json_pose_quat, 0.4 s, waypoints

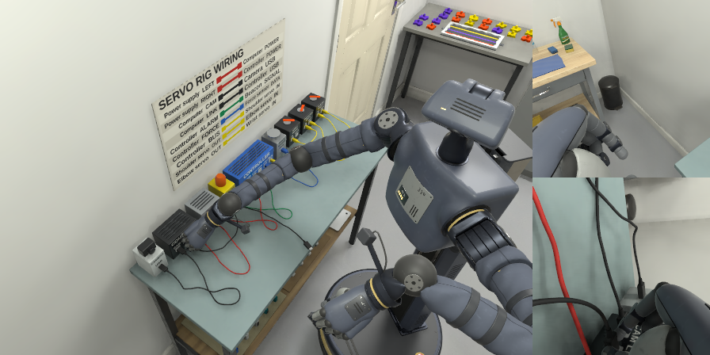R 751 -215 46, 47 -47 -74, 64 76 -8, 3, tips 20 34 124, 16 59 126, 7 45 62, -10 43 56, -22 42 51. L 498 263 382, 22 -42 -88, -91 -42 -3, 9, tips 16 -30 124, 15 -64 125, 6 -43 74, -10 -40 66, -22 -39 59. Base. Camera 704 581 1172, -18 -66 -73, -96 27 0
{"right": {"position": [0.751, -0.215, 0.046], "rotation": [0.321, 0.307, 0.882, -0.157], "gripper": 0.003, "thumb": [0.020, 0.034, 0.124], "index": [0.016, 0.059, 0.126], "middle": [0.007, 0.045, 0.062], "ring": [-0.010, 0.043, 0.056], "little": [-0.022, 0.042, 0.051]}, "left": {"position": [0.498, 0.263, 0.382], "rotation": [0.118, 0.816, -0.525, 0.212], "gripper": 0.009, "thumb": [0.016, -0.030, 0.124], "index": [0.015, -0.064, 0.125], "middle": [0.006, -0.043, 0.074], "ring": [-0.010, -0.040, 0.066], "little": [-0.022, -0.039, 0.059]}, "base": [0.000, 0.000, 0.000]}

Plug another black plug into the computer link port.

{"right": {"position": [0.749, -0.212, 0.044], "rotation": [0.324, 0.340, 0.869, -0.155], "gripper": 0.000, "thumb": [0.017, 0.064, 0.111], "index": [0.022, 0.027, 0.110], "middle": [0.007, 0.045, 0.063], "ring": [-0.010, 0.044, 0.055], "little": [-0.021, 0.041, 0.052]}, "left": {"position": [0.500, 0.261, 0.382], "rotation": [0.117, 0.820, -0.520, 0.211], "ring": [-0.010, -0.040, 0.065], "little": [-0.021, -0.039, 0.060]}}
